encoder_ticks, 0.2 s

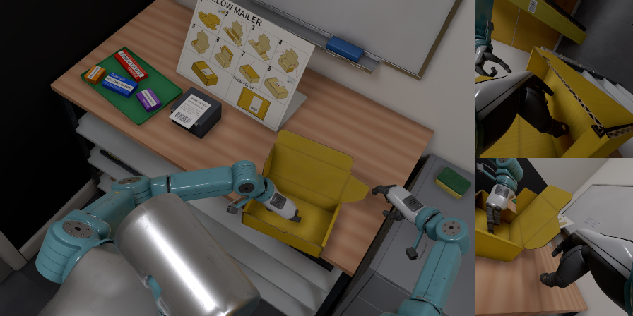R joints 72 27 -41 41 108 -65 -78, 687 -199 890, 23 40 -89, 36 81 46, 28, tips 15 17 124, 15 77 125, 6 44 74. L joints 56 18 -57 82 55 -55 -46, 572 15 775, 37 2 -93, -8 100 -1, 48, tips 10 -3 124, 12 -89 125, 7 -44 72. Torso joints 244. Base. Camera -50 -183 1991, 48 28 -83, 56 -83 4
2869,2352,1580,2515,3277,1312,1166,28,15,17,124,15,77,125,6,44,74,2685,2254,1403,2984,2672,1424,1523,48,10,-3,124,12,-89,125,7,-44,72,244,0,0,2048

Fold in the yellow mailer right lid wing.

2868,2351,1579,2520,3275,1317,1169,29,14,17,125,15,77,125,6,44,74,2681,2250,1399,2966,2676,1426,1515,49,15,-4,124,15,-90,126,7,-44,72,243,0,0,2048
